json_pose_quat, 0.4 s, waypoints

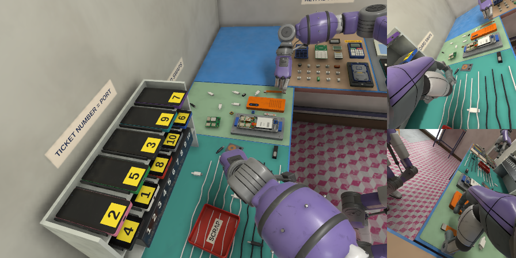R 438 -396 25, 0 3 -100, 5 100 3, 25, tips 16 19 108, 16 75 108, 6 43 74, -10 40 66. L 561 137 131, 5 -11 -99, -45 88 -12, 0, tips 33 -78 94, 29 -110 122, 5 -40 64, -10 -37 59. Base. Camera 500 504 719, 28 -64 -71, -96 -25 -15
{"right": {"position": [0.438, -0.396, 0.025], "rotation": [0.001, -0.024, -1.000, -0.015], "gripper": 0.025, "thumb": [0.016, 0.019, 0.108], "index": [0.016, 0.075, 0.108], "middle": [0.006, 0.043, 0.074], "ring": [-0.010, 0.040, 0.066]}, "left": {"position": [0.561, 0.137, 0.131], "rotation": [0.014, -0.233, 0.971, -0.059], "gripper": 0.000, "thumb": [0.033, -0.078, 0.094], "index": [0.029, -0.110, 0.122], "middle": [0.005, -0.040, 0.064], "ring": [-0.010, -0.037, 0.059]}, "base": [0.000, 0.000, 0.000]}

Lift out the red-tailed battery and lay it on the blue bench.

{"right": {"position": [0.451, -0.355, 0.053], "rotation": [0.001, -0.030, -0.999, -0.014], "gripper": 0.037, "thumb": [0.015, 0.011, 0.113], "index": [0.015, 0.083, 0.114]}, "left": {"position": [0.561, 0.137, 0.130], "rotation": [0.014, -0.233, 0.971, -0.057], "thumb": [0.033, -0.079, 0.094], "ring": [-0.010, -0.038, 0.060]}}
